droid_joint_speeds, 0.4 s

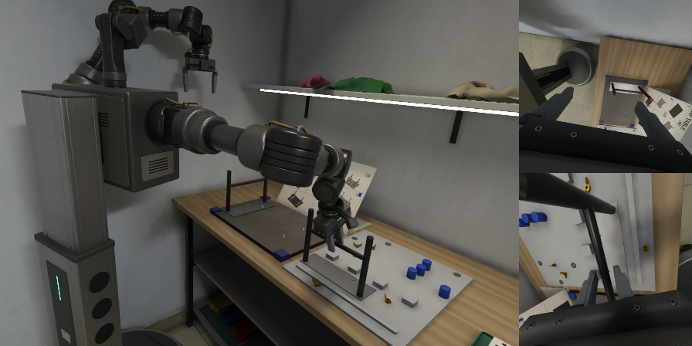R joints 88 111 -100 115 -60 -12 22, 283 -656 125, 32 -12 -94, -88 33 -34, 28. L joints 152 -4 -118 80 -72 66 53, 451 20 527, 0 0 -100, 90 -43 0, 110. Torso joints 760. Base. Camera -543 -849 573, 83 47 -29, 51 -86 6

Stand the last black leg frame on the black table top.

[0.01, 0.01, -0.02, 0.00, 0.03, 0.00, -0.02, 1.00, 0.00, 0.00, 0.00, 0.00, 0.00, 0.00, 0.00, 0.00, 0.000, 0.000, 0.000, 0.000]
